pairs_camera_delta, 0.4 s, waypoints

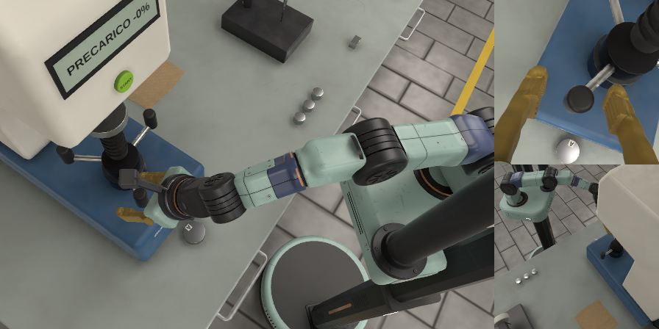R -187 55 677, -69 5 72, 40 -81 44, 56. Camera 1712, 10 -44 -89

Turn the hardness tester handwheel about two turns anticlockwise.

position x=+14 y=-10 z=+8 rotation rx=-2.7 ry=+4.6 rz=-5.5 grip=-32
